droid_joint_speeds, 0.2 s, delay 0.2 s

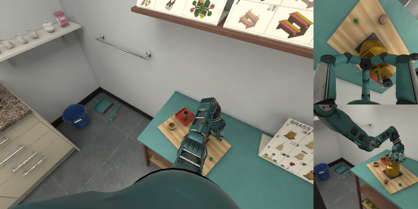R joints 7 36 59 -40 -97 -91, 556 -133 171, 0 0 -100, 20 98 0, 28, tips 0 -22 135, 19 11 135, -20 11 135. Torso joints 830. Base. Camera 101 27 918, 58 22 -78, 35 -93 0

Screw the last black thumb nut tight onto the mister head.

[-0.01, 0.05, -0.07, -0.05, -0.18, 0.31, 0.95, 0.000, 0.050, -0.031, -0.058, -0.035, -0.047, 0.060, -0.034, -0.050, 0.000, 0.000, 0.000, 0.00]
